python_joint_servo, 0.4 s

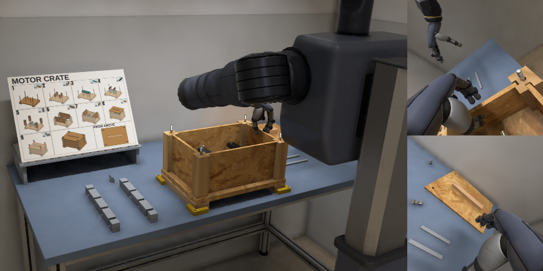R joints 36 58 -33 85 55 -59 15, 603 -439 200, 0 0 -100, 100 -1 0, 96, tips 15 -13 123, 21 106 124, 4 106 125, -13 107 121, -28 104 102. L joints 70 2 -82 62 91 -53 -36, 544 -155 190, 0 -4 -100, -5 100 -4, 27, tips 15 -26 125, 23 -68 125, 6 -68 126, -10 -40 66, -22 -39 60. Torso joints 776. Base. Camera -696 806 737, 81 -47 -35, -49 -87 4
right.servo_j([0.630, 1.016, -0.576, 1.482, 0.959, -1.026, 0.264])
right.gripper.move(0.096)
right.move_thumb(0.015, -0.013, 0.123)
right.move_index(0.021, 0.106, 0.124)
right.move_middle(0.004, 0.106, 0.125)
right.move_ring(-0.013, 0.107, 0.121)
right.move_little(-0.028, 0.104, 0.102)
left.servo_j([1.217, 0.030, -1.429, 1.084, 1.581, -0.925, -0.624])
left.gripper.move(0.027)
left.move_thumb(0.015, -0.026, 0.125)
left.move_index(0.023, -0.068, 0.125)
left.move_middle(0.006, -0.068, 0.126)
left.move_ring(-0.010, -0.040, 0.066)
left.move_little(-0.022, -0.039, 0.060)
torso.move(0.776)
base.move(0.000, 0.000, 0.000)

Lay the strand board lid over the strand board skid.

right.servo_j([0.629, 1.016, -0.576, 1.483, 0.958, -1.026, 0.265])
left.servo_j([1.291, 0.312, -1.485, 1.509, 1.389, -0.884, -0.119])
left.move_thumb(0.014, -0.026, 0.125)
